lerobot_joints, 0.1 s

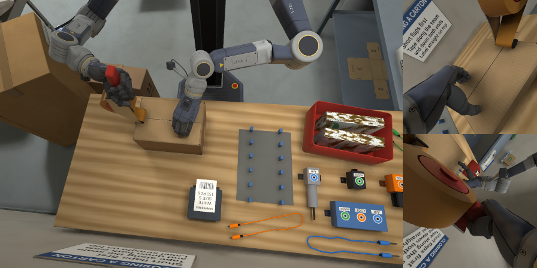R joints 69 55 -61 98 -72 64 34, 548 -205 361, 92 38 -12, -40 87 -28, 0, tips 23 60 109, 21 41 78, 5 33 75, -8 28 73, -18 28 75. L joints 16 70 -89 91 41 -66 53, 502 -58 164, 0 0 -100, -88 47 0, 74, tips 15 -3 124, 21 -92 125, 4 -92 125, -12 -94 122, -27 -95 107. Torso joints 642. Base. Camera 813 62 926, -32 -7 -94, -6 100 -5
{"right_j1.pos": 68.8, "right_j2.pos": 54.7, "right_j3.pos": -60.9, "right_j4.pos": 98.1, "right_j5.pos": -72.5, "right_j6.pos": 64.2, "right_j7.pos": 33.9, "right_grip.pos": 0, "right_thumb_x.pos": 23.3, "right_thumb_y.pos": 60.4, "right_thumb_z.pos": 108.8, "right_index_x.pos": 20.8, "right_index_y.pos": 41.3, "right_index_z.pos": 78.1, "right_middle_x.pos": 5.4, "right_middle_y.pos": 32.8, "right_middle_z.pos": 74.9, "right_ring_x.pos": -8.1, "right_ring_y.pos": 27.9, "right_ring_z.pos": 72.6, "right_little_x.pos": -17.7, "right_little_y.pos": 28.1, "right_little_z.pos": 75.4, "left_j1.pos": 15.6, "left_j2.pos": 70.1, "left_j3.pos": -89.4, "left_j4.pos": 90.7, "left_j5.pos": 41.1, "left_j6.pos": -66.2, "left_j7.pos": 53.0, "left_grip.pos": 77, "left_thumb_x.pos": 14.8, "left_thumb_y.pos": -2.6, "left_thumb_z.pos": 124.2, "left_index_x.pos": 21.0, "left_index_y.pos": -92.4, "left_index_z.pos": 125.2, "left_middle_x.pos": 4.5, "left_middle_y.pos": -91.7, "left_middle_z.pos": 124.6, "left_ring_x.pos": -12.4, "left_ring_y.pos": -94.0, "left_ring_z.pos": 121.7, "left_little_x.pos": -27.2, "left_little_y.pos": -94.7, "left_little_z.pos": 106.9, "t1.pos": 642.0, "forward.pos": 0.0, "left.pos": 0.0, "turn_left.pos": 0.0}

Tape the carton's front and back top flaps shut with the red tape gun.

{"right_j1.pos": 66.8, "right_j2.pos": 55.3, "right_j3.pos": -63.1, "right_j4.pos": 100.6, "right_j5.pos": -76.5, "right_j6.pos": 60.6, "right_j7.pos": 38.1, "right_grip.pos": 0, "right_thumb_x.pos": 27.9, "right_thumb_y.pos": 77.0, "right_thumb_z.pos": 96.2, "right_index_x.pos": 19.7, "right_index_y.pos": 37.6, "right_index_z.pos": 72.5, "right_middle_x.pos": 5.4, "right_middle_y.pos": 33.7, "right_middle_z.pos": 70.2, "right_ring_x.pos": -8.5, "right_ring_y.pos": 28.1, "right_ring_z.pos": 68.4, "right_little_x.pos": -15.8, "right_little_y.pos": 26.8, "right_little_z.pos": 71.8, "left_j1.pos": 15.5, "left_j2.pos": 70.0, "left_j3.pos": -89.5, "left_j4.pos": 90.3, "left_j5.pos": 41.4, "left_j6.pos": -66.2, "left_j7.pos": 52.8, "left_grip.pos": 80, "left_thumb_x.pos": 14.7, "left_thumb_y.pos": -0.8, "left_thumb_z.pos": 124.2, "left_index_x.pos": 20.9, "left_index_y.pos": -92.1, "left_index_z.pos": 125.3, "left_middle_x.pos": 4.2, "left_middle_y.pos": -92.3, "left_middle_z.pos": 125.2, "left_ring_x.pos": -12.4, "left_ring_y.pos": -94.1, "left_ring_z.pos": 121.7, "left_little_x.pos": -27.9, "left_little_y.pos": -95.0, "left_little_z.pos": 106.9, "t1.pos": 641.7, "forward.pos": 0.0, "left.pos": -0.1, "turn_left.pos": 0.0}
